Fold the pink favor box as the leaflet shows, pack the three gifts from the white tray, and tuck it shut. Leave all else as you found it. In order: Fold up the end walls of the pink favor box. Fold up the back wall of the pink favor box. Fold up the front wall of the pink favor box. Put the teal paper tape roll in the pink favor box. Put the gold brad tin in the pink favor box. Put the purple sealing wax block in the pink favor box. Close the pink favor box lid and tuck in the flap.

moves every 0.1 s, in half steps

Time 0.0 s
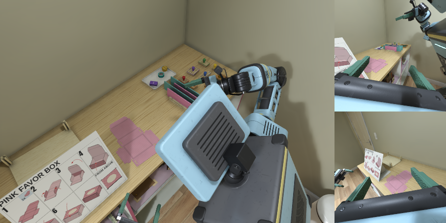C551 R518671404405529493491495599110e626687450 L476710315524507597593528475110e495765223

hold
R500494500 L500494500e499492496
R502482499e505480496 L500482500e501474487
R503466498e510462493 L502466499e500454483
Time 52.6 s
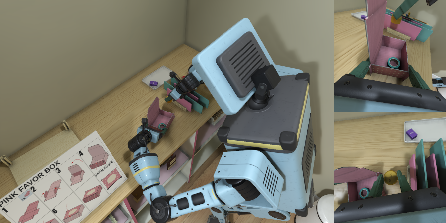C551 R498736459450582530551500586037e578692503 L485751426538550578590500456092e495734313

R469522400500504500500
R462522411500504500500
R456522425
R449522441500502500500
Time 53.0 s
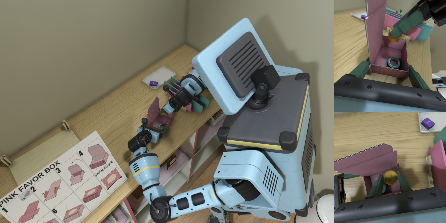C551 R489740441451582531554500584037e562695489 L485751426538550578590500456092e495734313

R447520454e454506444
R465512475e474500467
R488502492498500501500
R500500500
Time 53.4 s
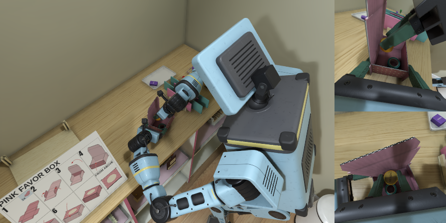C551 R483743437451582531554500584037e556696482 L485751426538550578590500456092e495734313

hold
R500504500
R497526503
R494548502
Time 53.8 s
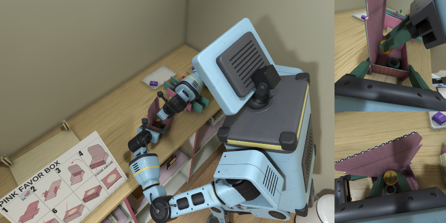C551 R483746437452582531554500584037e556698482 L485751426538550578590500456092e495734313

R494556502
R496552501
R498542501
R498530501502500499500
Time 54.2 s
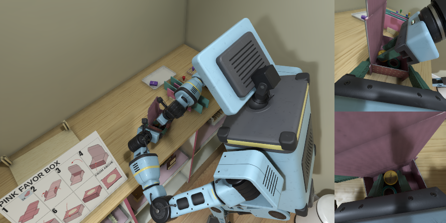C551 R482756437451582531554500584037e556703481 L485751426538550578590500456092e495734313

R500516500
hold
hold
R500512500500500497510
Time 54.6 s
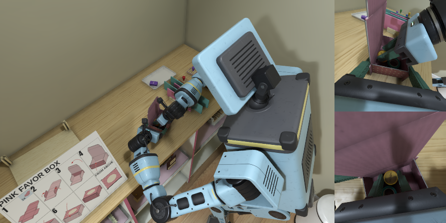C551 R482756437451581532554500584038e556704480 L485751426538550578590500456092e495734313

R500512500500500497507
hold
hold
R503482503
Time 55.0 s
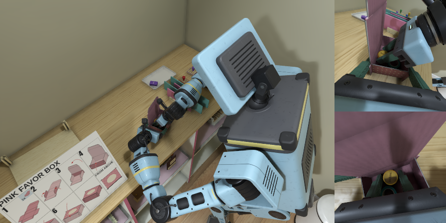C551 R482757437452582532554499584044e556705480 L485751426538550578590500456092e495734313

R505456506499498498500
R520438520497490497500e517460535
R538434541496482493500e541452562
R551436562496476490500
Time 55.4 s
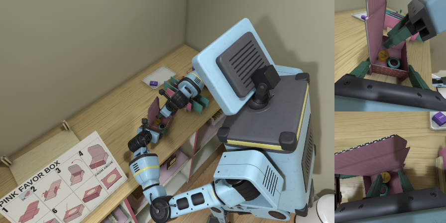C551 R488745443452584526547499588044e560697488 L485751426538550578590500456092e495734313

R553440576495472488500
R544450591495474491500
R529460604496480493500
R517470612498484494500
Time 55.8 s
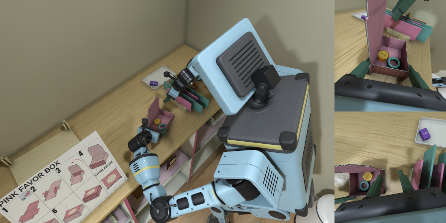C551 R496735464454587516530499595044e578691503 L485751426538550578590500456092e495734313

R509474614498486494500e571478539
R502482609499488496500
R491490603499490496500
R479504592497492497500
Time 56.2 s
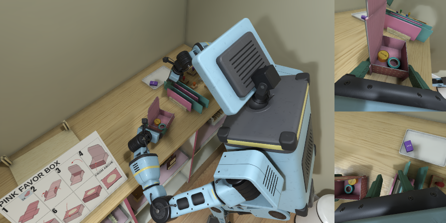C551 R496731487456589511522499598044e591688510 L485751426538550578590500456092e495734313

R469514580499492498500
R461524571500494497500
R449530563502496499500
R442534555500496500500
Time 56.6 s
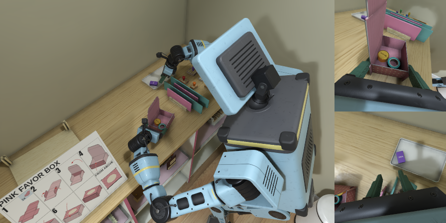C551 R486737501457590508518500598044e587690508 L485751426538550578590500456092e495734313

R441538554500496500500
R441540554500496500500
R441538554502496499500
R456530541
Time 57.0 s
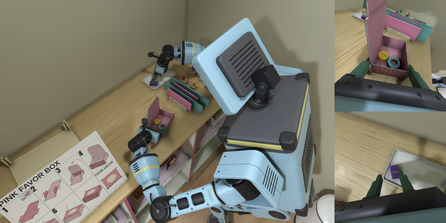C551 R474745513458591506514500599044e575694501 L485751426538550578590500456092e495734313

R477516520
hold
hold
R499500498500500500500
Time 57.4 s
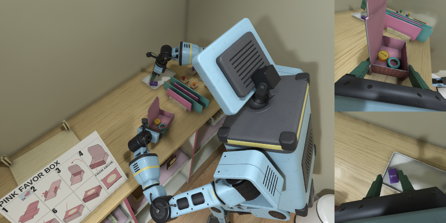C551 R473746514458591507515500599044e572694498 L485751426538550578590500456092e495734313

R499500498
hold
R503510503500500500497
R504528507500504500500
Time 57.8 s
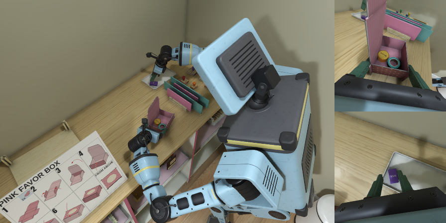C551 R473748514458591506515500599041e572695498 L485751426538550578590500456092e495734313

R505544509
R502546506
R503540503
R500530500
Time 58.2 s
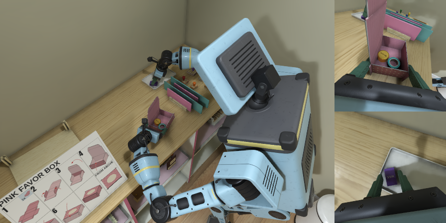C551 R473756515458591507516500599041e572699498 L485751426538550578590500456092e495734313

R500522500
hold
hold
hold
R500500500500502500460
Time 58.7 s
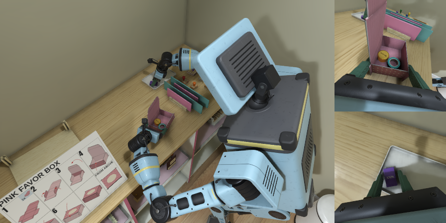C551 R473758515458591507516500599041e572700497 L485751426538550578590500456092e495734313

hold
R500500500500500500500
hold
R500484497
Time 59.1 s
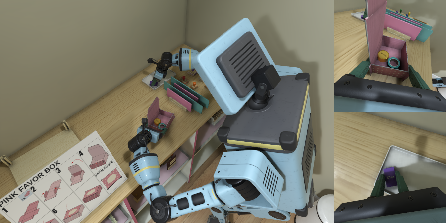C551 R473758515458591507517500599029e572700497 L485751426538550578590500456092e495734313

R503456492
R510432475e521462521
R523424453500502500500
R532422433
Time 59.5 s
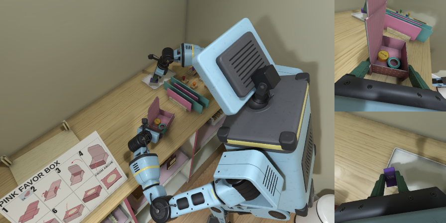C551 R476746510458590508517499598029e576694502 L485751426538550578590500456092e495734313

R538422422499502498500
R539422416499502498500
R539424416499502498500
R539432416499504498500
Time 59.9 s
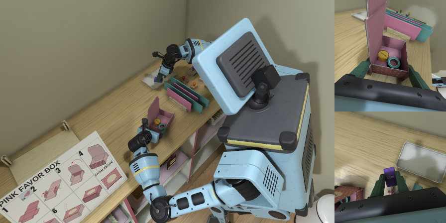C551 R484729493458590509519499598029e582686506 L485751426538550578590500456092e495734313

R537448415499506498500
R536468410499506498500
R534492407499508498500
R531514407499512498500e480494489
